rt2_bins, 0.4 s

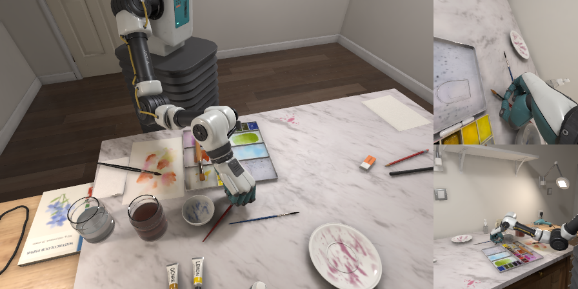R 579 -438 5, -2 -21 -98, 99 -12 0, 0, tips 17 36 107, 19 53 108, 7 44 68, -10 41 60, -22 40 54. Camera 747 -755 577, -41 58 -70, 84 54 -5

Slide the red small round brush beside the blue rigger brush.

0 153 145 128 129 129 85 255 128 129 128 128 128 128 128 128 128 128 128 128 128 128 128
